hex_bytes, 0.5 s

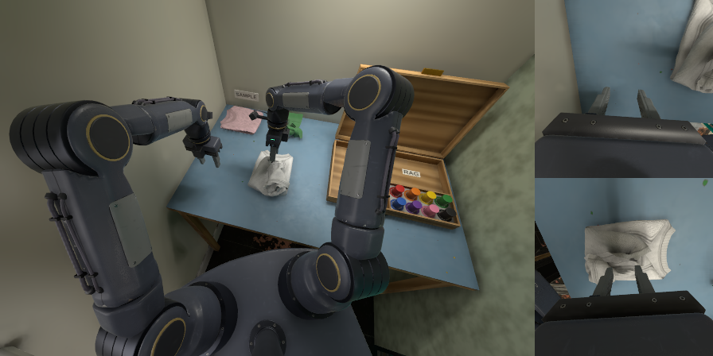R 26 601 497, -5 98 -20, 26 21 94, 38. L -210 583 446, 0 100 0, 96 0 -26, 49. Base. Head -15 57. Camera 705, 0 84 54, 100 0 0

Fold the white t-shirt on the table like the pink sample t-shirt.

7C34AF8F160980A801A658008008008008008008CE800800800800800
